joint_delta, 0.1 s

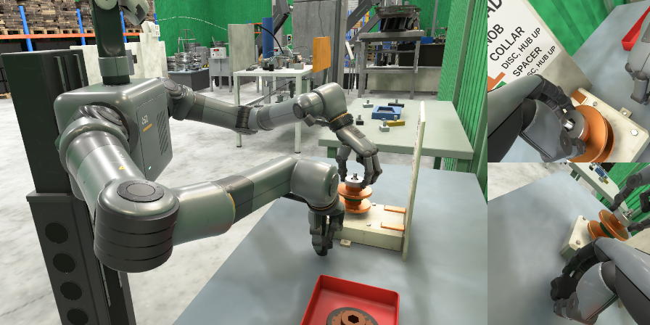R joints 52 70 -62 120 81 -45 -6, 528 -104 49, 1 1 -100, 43 90 1, 38, tips 16 19 123, 26 73 125, 6 73 124, -13 42 57. L joints 55 40 -44 102 57 -73 22, 626 29 143, -2 -1 -100, -78 63 0, 40, tips 17 -15 124, 26 -72 125, 6 -71 124, -14 -43 56. Torso joints 582. Base. Camera 416 -821 501, -8 94 -34, 100 7 -4

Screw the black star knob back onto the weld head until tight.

R518504516506521479507485t504538487i498479494m500480493r500499500 L500500500500501499500502t500501500i500498500m500499500r500500500 B500500500
